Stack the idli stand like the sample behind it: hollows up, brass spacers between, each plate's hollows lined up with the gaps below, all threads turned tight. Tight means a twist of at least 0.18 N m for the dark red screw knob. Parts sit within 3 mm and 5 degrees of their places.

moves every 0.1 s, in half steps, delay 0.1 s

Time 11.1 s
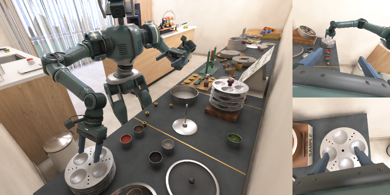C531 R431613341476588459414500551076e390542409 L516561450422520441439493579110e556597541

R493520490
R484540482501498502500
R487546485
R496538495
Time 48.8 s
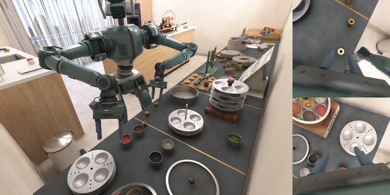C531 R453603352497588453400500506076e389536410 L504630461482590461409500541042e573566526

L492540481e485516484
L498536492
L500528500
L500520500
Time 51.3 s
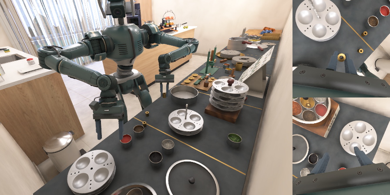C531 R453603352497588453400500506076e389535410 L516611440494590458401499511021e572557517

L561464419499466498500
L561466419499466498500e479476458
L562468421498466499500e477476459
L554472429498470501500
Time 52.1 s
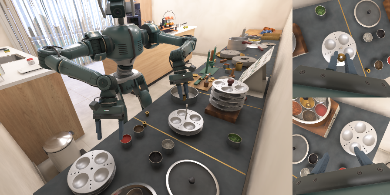C531 R453604352497588453400500506076e389535410 L538598410513591460406499467021e563549501

hold
hold
hold
L505504488
L507508475
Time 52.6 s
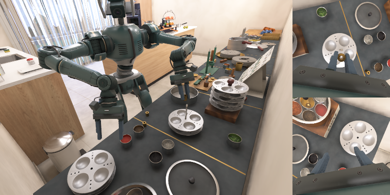C531 R453603352497588453400500506076e389535410 L539597409514591460406499466021e562549500

L506510473
L505512482
L503516491
L501520498498500501500
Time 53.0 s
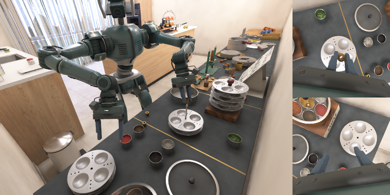C531 R453604352497588453400500506076e389535410 L541599404514591460406499466021e559550497

L500536500
L500552500
L500564500
L500566500
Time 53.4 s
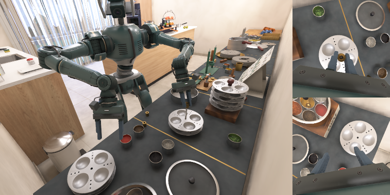C531 R453603352497588453400500506076e389535410 L541607404514590459406499466021e558554497

L500566500
L500562500
L500546500
L500528500
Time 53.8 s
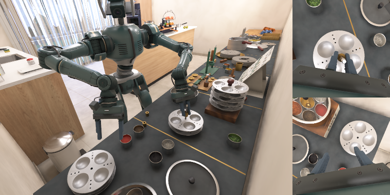C531 R453603352497588453400500506076e389535410 L541621403514590459406499466021e556561497

L500512500
L500504500500500500515
hold
hold
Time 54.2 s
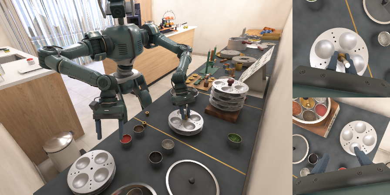C531 R453603352497588453400500506076e389535410 L541625404514590459406499466021e555563497

hold
hold
hold
R493506496500506500500 L497494509
R483514491500512500500 L493484519
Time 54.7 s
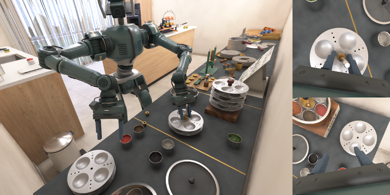C531 R453603352497588453400500506076e389535410 L541625403514590459406499466036e555563497

R468526483501520502500 L492464523
R453536477501528502500 L491442526
R446542473500534500500 L492418521
R441546470500536500500 L493404519
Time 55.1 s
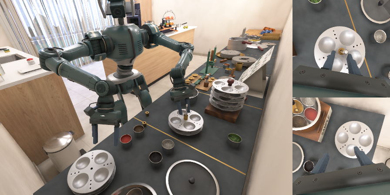C531 R446609349489588454402499520076e389537409 L539617408514590459406499466036e560559500

R443544471500534500500 L490420530
R451540475498532501500 L483452547500502500506
R463528482498524501500 L475492570498502499500e531492541
R478516488500514500500 L468522587498502499500e531506547
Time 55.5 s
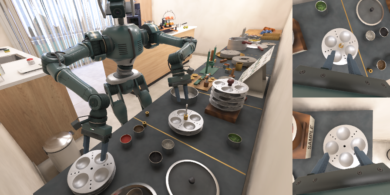C531 R435617344480588457409499542076e391542409 L537602413514590459406499466037e565552504

R490506495500506500500 L463538597
R498504499 L463538599498502501500
L465536598498502499500
L464536596498502499500
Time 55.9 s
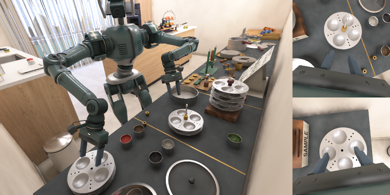C531 R431620341475588459414499550076e391543409 L529607435514589457405499467042e571555515

L467534585
L472530573500502500500e510516533
L480520552500502500500
L489512533
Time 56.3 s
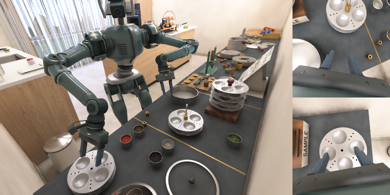C531 R431620342475588459414499550076e391543409 L522614453514588455405499469042e574560524

L494506514500500500500
hold
hold
hold
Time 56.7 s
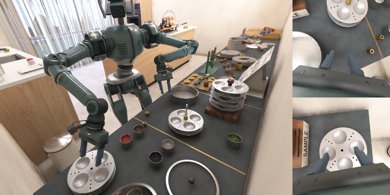C531 R431620341475588459414499550076e391543409 L521616457514588455405499469042e574561526

R492520486
R486542475
R488548481
R496540493
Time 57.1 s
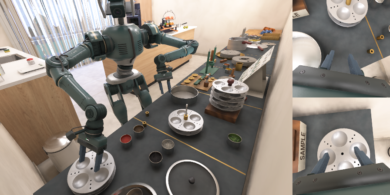C531 R429626338475588459414499550076e393546409 L521616457514588455405499469042e574561526

R500526500
R500516500
hold
R500502500
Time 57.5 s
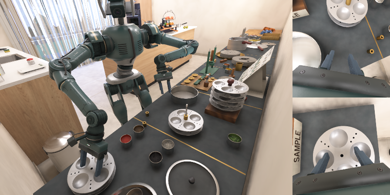C531 R429631338475588459413499550076e395549408 L521616457514588455405499469042e574561526

R500500500500502500460
R500500500500502500460
R502500499500500500460
R500502500500500500460
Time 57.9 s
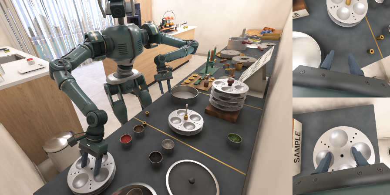C531 R429630338475588459414499551058e396549408 L521616457514588455405499469042e574561526

R500508500502500499460
R500508500502500499490
R500508500500500500490
R500508500500500500490
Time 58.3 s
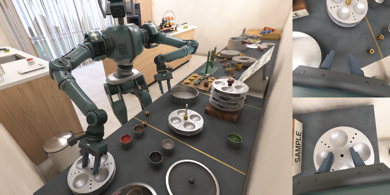C531 R429630338475588459414499551052e396549408 L521616458514588455405499469042e574561526

hold
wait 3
R500496500
R500482500
R500458500500498500500
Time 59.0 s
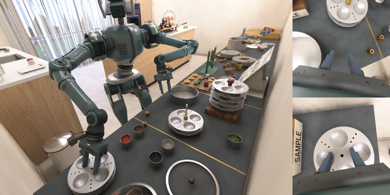C531 R429630338475588459414499551052e395549408 L521616457514588455405499469042e574561526

R505436503500496500500e484464501
R517422509500490500500
R532416517500482500500
R544412522500474500500
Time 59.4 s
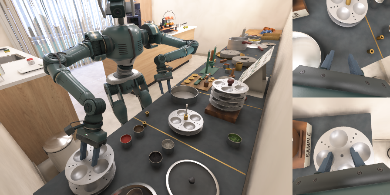C531 R432616339478588458411499546052e392542409 L521616457514588455405499469042e574561526

R550412527500470500500
R555418529500470500500
R562428531500470500500
R567442536500470500500
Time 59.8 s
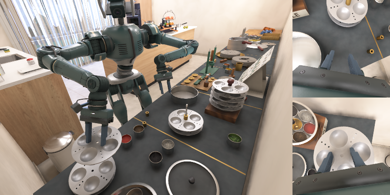C531 R443598345487588454403499526052e388535410 L521616457514588455405499469042e574561526

R575454540500468500500e518478497
R582470544500468500500e528476496
R588482549502470499500
R591494552502470499500
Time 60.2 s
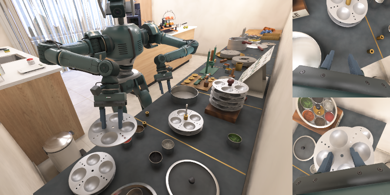C531 R457590353497588452400499505052e391530410 L521616457514588455405499469042e574561526

R595498553500470500500
R596502555500470500500
R596500555499470498500
R596500555499468498500e558494497
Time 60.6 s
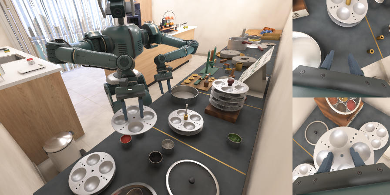C531 R480589365508588454402499480052e401529408 L521616457514588455405499469042e574561526

R596498555500468500500
R594498555500470500500
R595500557500470500500
R594500555500470500500
